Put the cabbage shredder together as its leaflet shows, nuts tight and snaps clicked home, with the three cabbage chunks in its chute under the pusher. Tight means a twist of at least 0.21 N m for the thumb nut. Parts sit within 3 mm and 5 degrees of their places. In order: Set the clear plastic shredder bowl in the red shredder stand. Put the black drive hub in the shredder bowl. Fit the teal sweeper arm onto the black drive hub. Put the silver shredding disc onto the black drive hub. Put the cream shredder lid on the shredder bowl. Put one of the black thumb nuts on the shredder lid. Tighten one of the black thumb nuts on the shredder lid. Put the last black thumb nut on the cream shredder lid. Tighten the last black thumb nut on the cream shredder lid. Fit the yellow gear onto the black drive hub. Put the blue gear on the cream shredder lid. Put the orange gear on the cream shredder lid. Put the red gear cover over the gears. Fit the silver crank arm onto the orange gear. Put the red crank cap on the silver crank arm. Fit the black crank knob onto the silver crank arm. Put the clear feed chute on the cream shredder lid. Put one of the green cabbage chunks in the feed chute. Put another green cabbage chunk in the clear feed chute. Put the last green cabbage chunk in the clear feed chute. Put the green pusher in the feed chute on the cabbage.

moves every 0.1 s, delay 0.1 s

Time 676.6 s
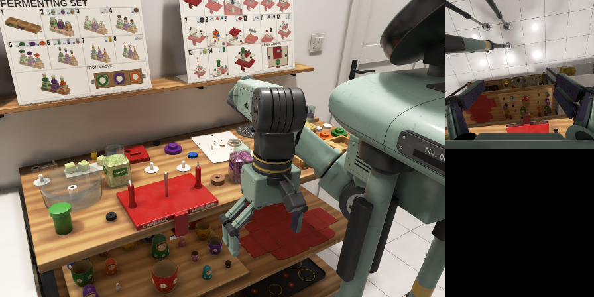C526 R526605379500600500408500461120e524569466

hold
B504498502
B514494507
B529489513
B543484519
B553481524
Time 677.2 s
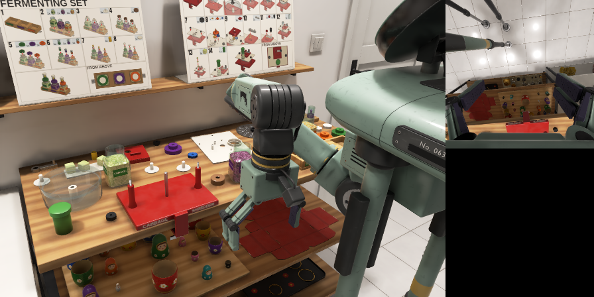C526 R525605387500600500409500458120e520568474

B557479526
B556479526
B554480525
B545483521
B534487516
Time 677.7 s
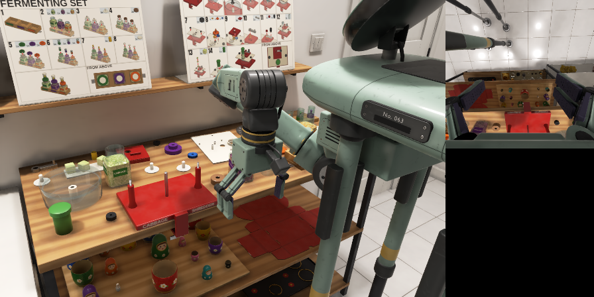C526 R522605408500600500413500450120e511569491

B519493509
hold
hold
hold
hold
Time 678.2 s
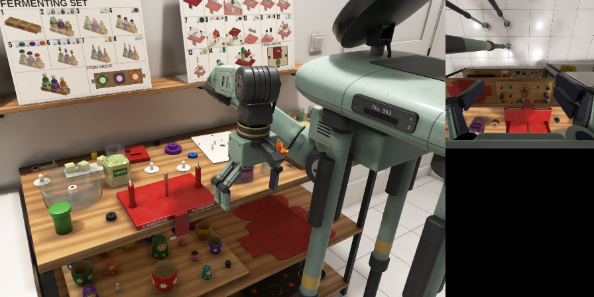C526 R521605412500600500414500448120e507569499

hold
hold
hold
R484503509501498501460
R467506518501496503460
R455508523501495504460
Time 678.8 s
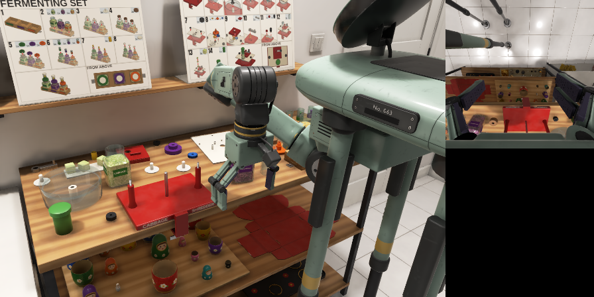C526 R517606415499600501415500447118e507569499

R452508525502494504460
R452508525502494504460e510506523
R451509526502494504460e512502523
R451508527502494505460
R451508526503494505466e508504516
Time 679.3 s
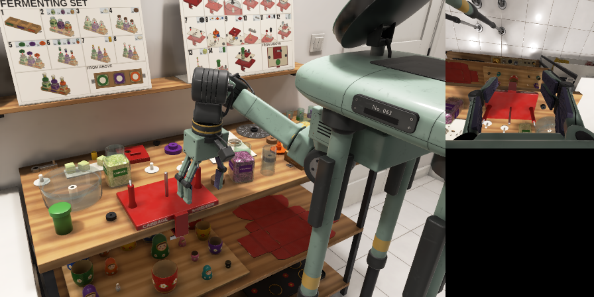C526 R491610430492600503422496437072e511577513

R451509525503495505500e511497514
R450507526503495504500e509499512
R450507527503494504500
R450507526503494504500
R450507526503494505500
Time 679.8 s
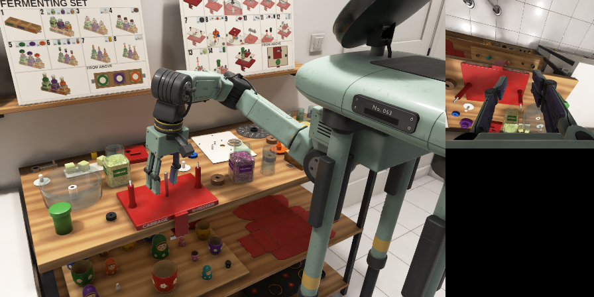C526 R468614443486599507428495430048e513578517

R451507525503495505500
R450507526503495504500
R449508526503494504500
R451508525503494504500
R451508526504494505500
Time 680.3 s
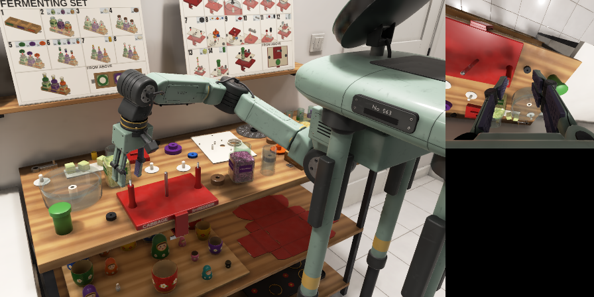C526 R441619458480597511436495423048e511583517

R450509526504495505500
R450511526504495504500
R451512525504494504500
R451513526504494505500
R453514525504494505500
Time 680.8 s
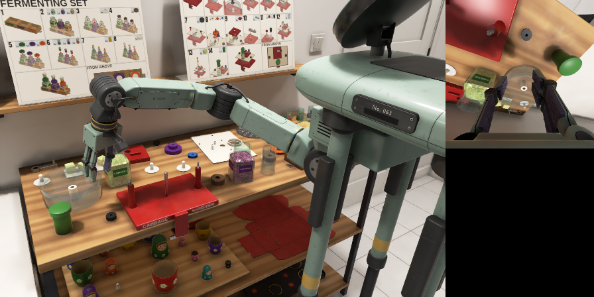C526 R417624472473595515444497417048e507586512

R452516525504494504500
R458517520504495504500
R466516516504496504500
R479510509502497503500
hold
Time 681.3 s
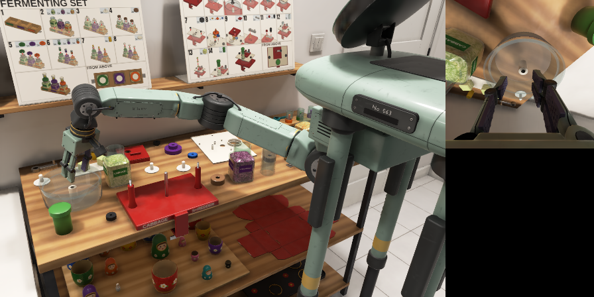C526 R399632482468593518451500413048e501591505

R498500499
hold
R500502499
R501509495
R501517493
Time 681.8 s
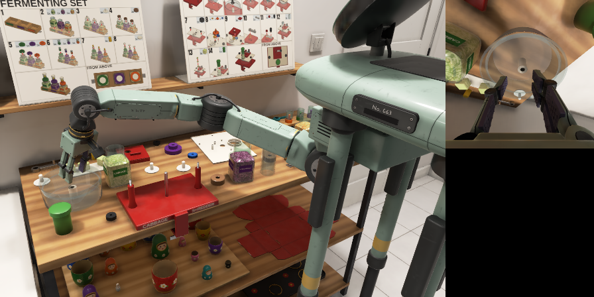C526 R398633482467593518451500413048e501591504

R498522495
R494523501
R493523503
R494520503
R496512502
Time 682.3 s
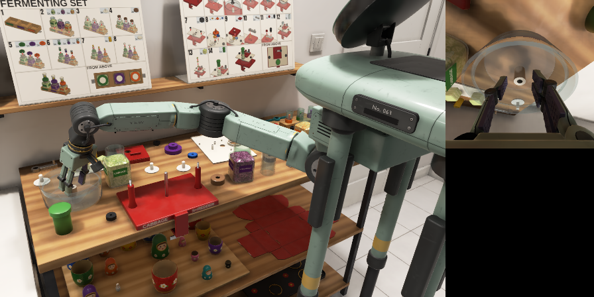C526 R396645482467593518451500413048e499597504

hold
hold
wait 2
R500500500501500500460
R500500500501500500460
R500500500500500500460
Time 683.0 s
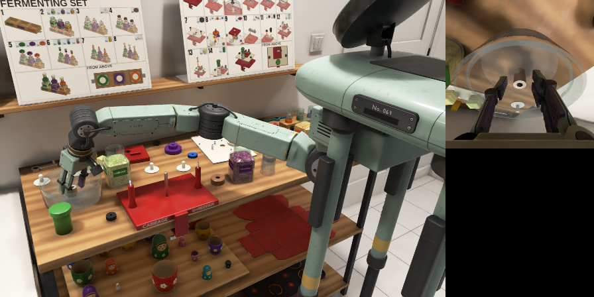C526 R395646482467593518451500413047e499598504

R500500500500500500460
R500500500500500500466
hold
hold
hold
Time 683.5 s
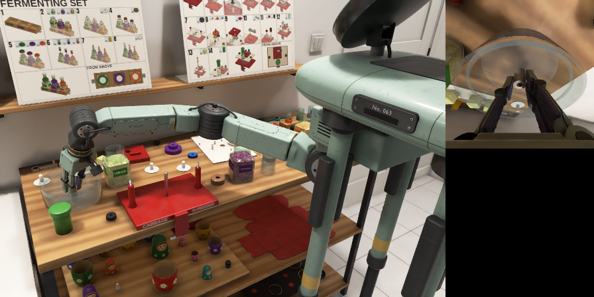C526 R395646482467593519451500413023e499598504

hold
hold
hold
hold
R502486499
R503474498
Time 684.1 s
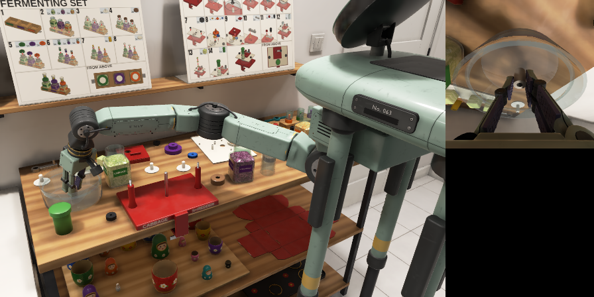C526 R395646482467593519451500413022e499597504

R502476499
R501490500
R500499500
hold
hold
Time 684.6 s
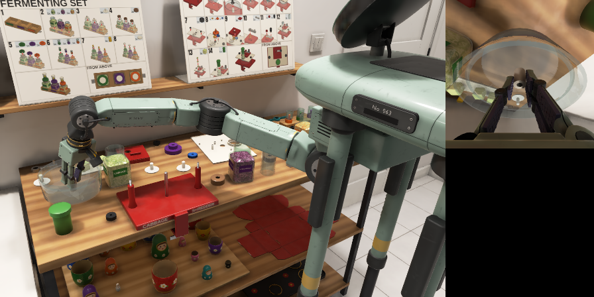C526 R396639481467593518451500413022e500594503

hold
R497483497500498501500e499496496
R495465494500497502500
R497450491501496502500
R503449490501496502500
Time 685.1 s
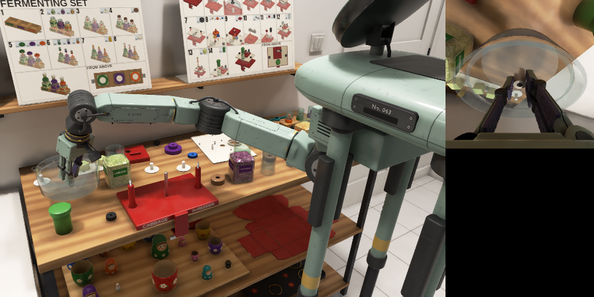C526 R395630480465592517454499411022e499590500

R513450489501496502500
R524454490501496502500
R535461493501495501500
R543472497500496500500
R549480502499496499500
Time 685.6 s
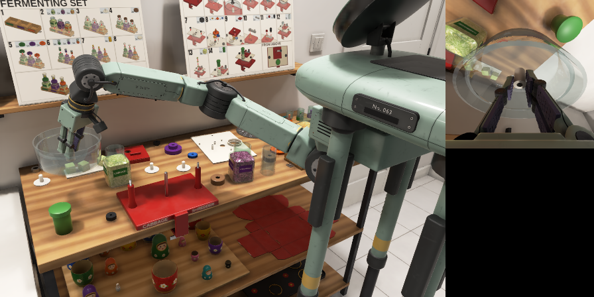C526 R403608475461591517460500408022e504580504

R552486505499496499500e528494539
R554491508499497499500e529497538
R554496509499497498500e530500536
R553499511499497498500
R553501511499497498500
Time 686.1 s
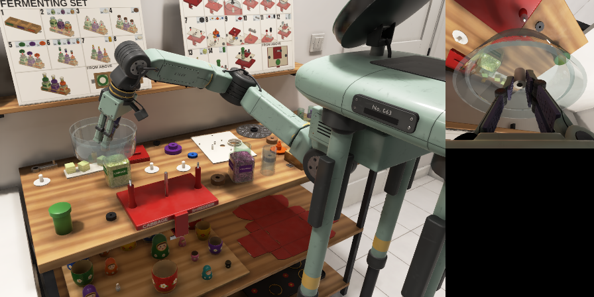C526 R432601477460591513467499406022e523576526

R553504511499497499500
R553509510499497498500
R550517509500497498500
R547524507500497497500e527517524
R536528503501497497500e518519518
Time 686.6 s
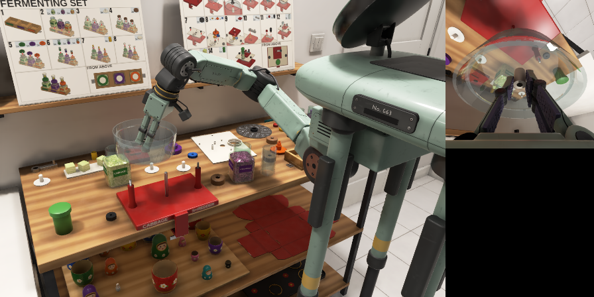C526 R459606481460591510473499404022e540581541

R525528500501497497500e511516512
R513518499
R505507500
hold
hold
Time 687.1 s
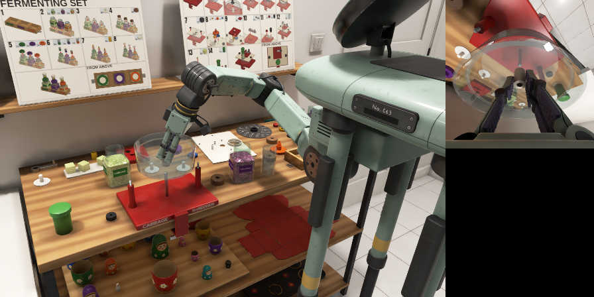C526 R468615481463592510476501403022e543585544

R499508500
R498516501500499500500
R498517501
R499512501499500500500
R500515500
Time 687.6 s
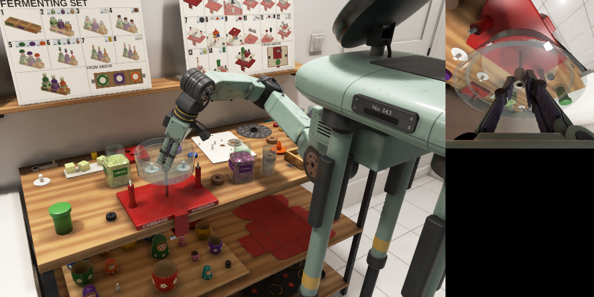C526 R467620482463592510477501403022e543588545

R500520500
R500527500
R500530500
R501532500
R501529500
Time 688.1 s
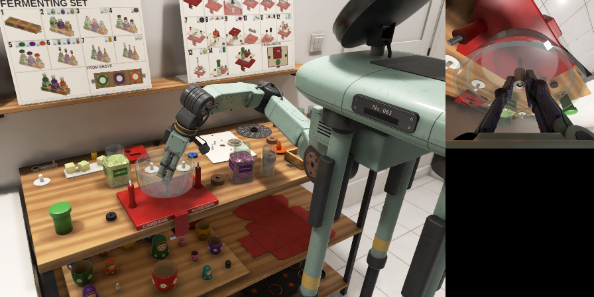C526 R467632482463592509476500403022e544593546

R501521500
R500513500
R500506500
hold
hold
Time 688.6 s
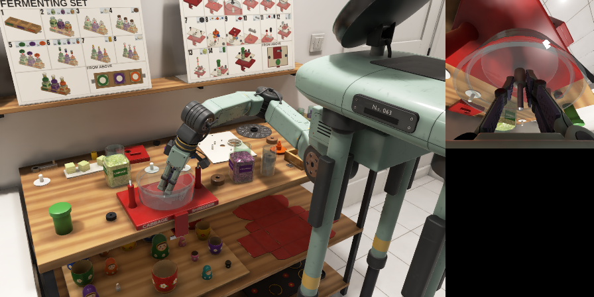C526 R467641482463592509476500403022e544598547

R500500500
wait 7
R500500500500500500511
hold
hold
hold
hold
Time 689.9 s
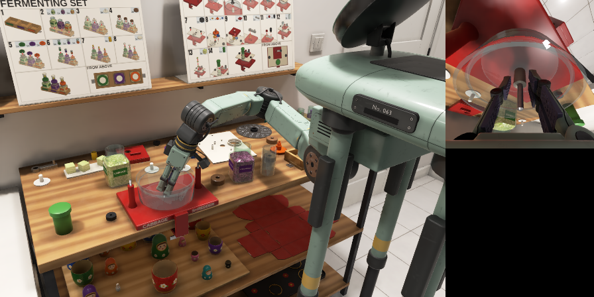C526 R467641482463592509476500403033e545598547

hold
R504490499
R509479498
R511472497
R511472499
R513471504499502499500
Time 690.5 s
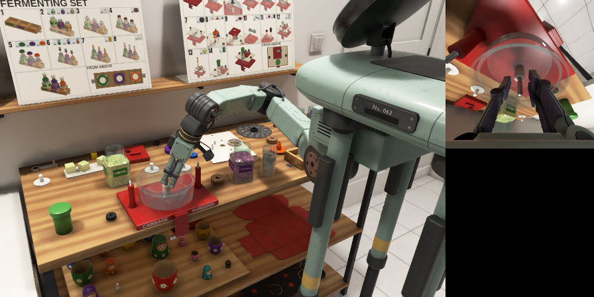C526 R470633481462592509476500403033e546594547

R517473512497505499500
R523476525495509499500
R529482537493513498500e542509516
R533488544492515498500
R533493546492516498500
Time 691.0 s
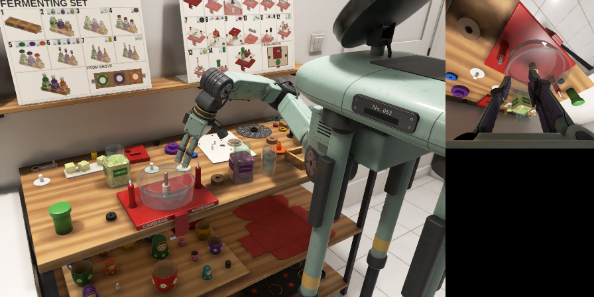C526 R482621492465593507463493407033e558591551

R534496548492517498500e566503509
R535498547492517497500e565501504
R535500546492516497500e560509501
R535501546492516497500e552519499
R534502545492516497500e552508493
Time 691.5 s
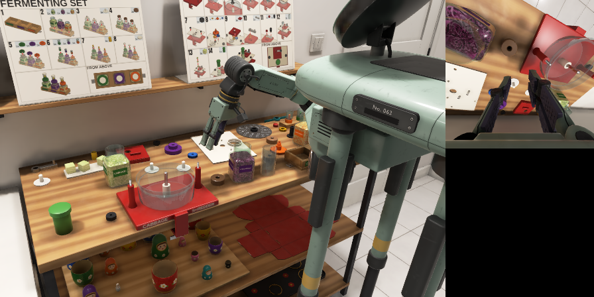C526 R500619515469595502438481424033e589597554

R535502545493516497500e554499488
R535502546493516497500e548502487
R535503546494516496500e541504487
R535504546493516496500e541495483
R536504546494516496500e537492482
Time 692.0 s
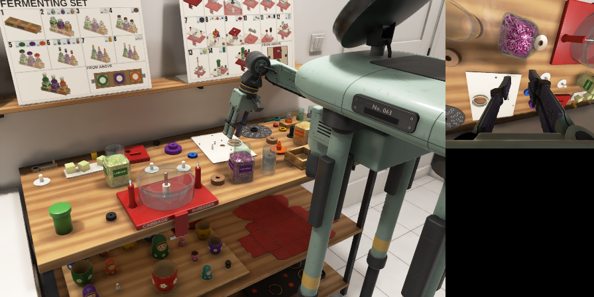C526 R519621538474596498418476447033e615600548

R536504546494516496500e533495483
R535505545494516496500e527489483
R534505545494516496500e523487484
R534505544495515496500
R534506544495515496500e511497492
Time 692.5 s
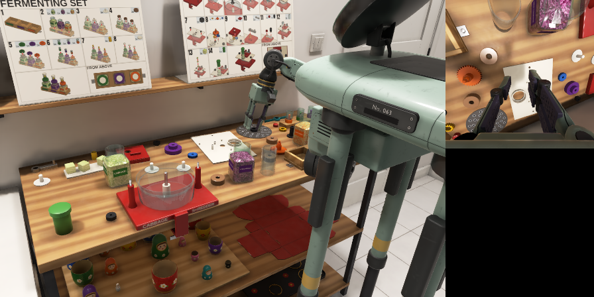C526 R540623563479597492405477478033e632596538

R534507545495516496500e510486490
R535508545495516495500e506484492
R535508545496516495500e501490497
R533508544496516495500
R534509545496517495500
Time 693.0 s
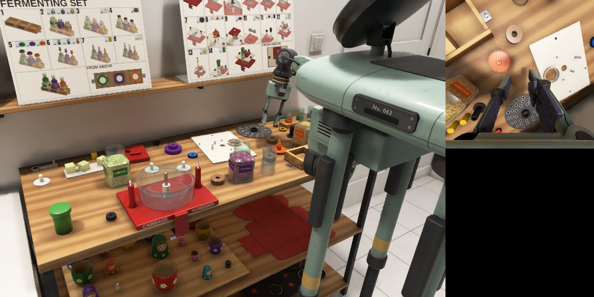C526 R558627586483598488402484508033e634591535

R533510544496517494500e489487504
R534511543496516494500e486485505
R537512542496517494500
R538514538496517494500
R537516531497515494500
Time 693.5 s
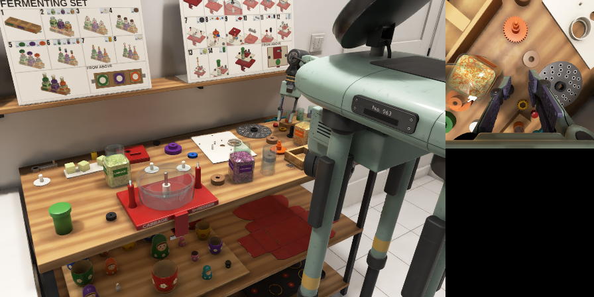C526 R576632605487598483407493535033e629588538

R530515522498511495500
R518510512499507497500
hold
hold
hold
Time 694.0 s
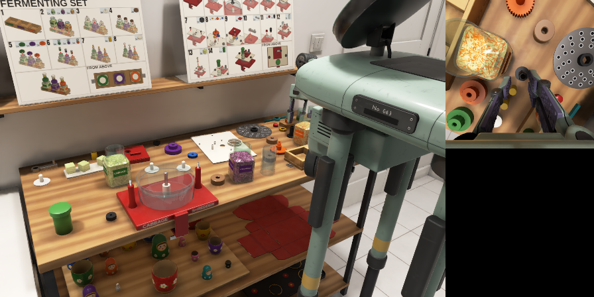C526 R587637613489598482413500549033e626591541

R500500500
hold
R498502501500497500492
R495505504500491500500
R495509504500490499500
R496514501500493499500
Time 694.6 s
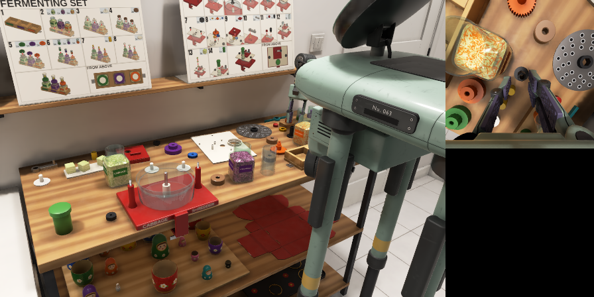C526 R586638614491598481409500542033e623592542

R498517498500497500500
R499516498
R499511498
R499505499
hold
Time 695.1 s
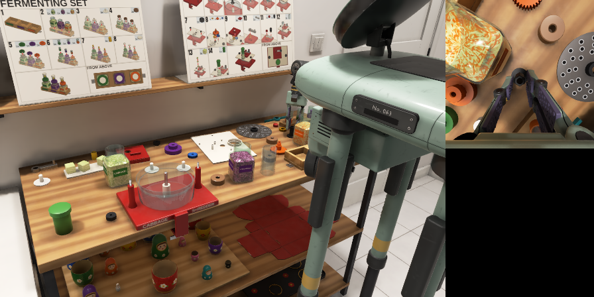C526 R585645613492598480407500538025e625595542

hold
R500500500500500500475
hold
hold
hold
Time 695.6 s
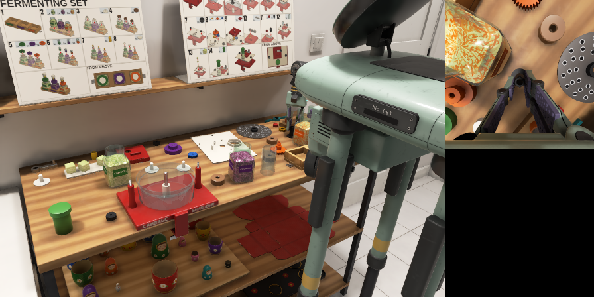C526 R585645613492598481407500538018e625595542

hold
hold
hold
hold
hold
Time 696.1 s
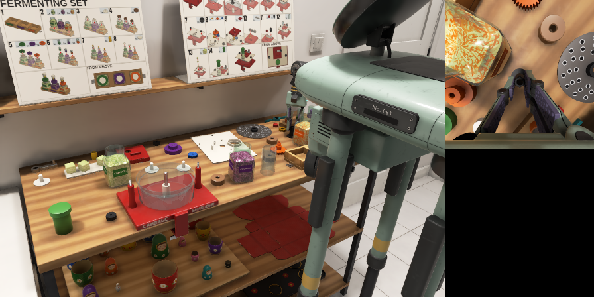C526 R585645613492598481407500538017e625595542

hold
R500488500
R498476499
R491472494
R482476487
R472479476
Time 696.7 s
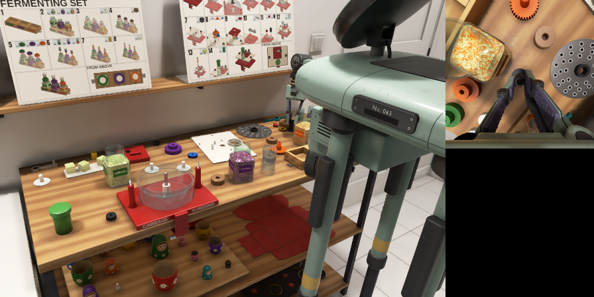C526 R582637612492598481407500538017e624591542

R466481467500501500500
R463482460
R464484459e506486492
R464485458499501501500
R463486457
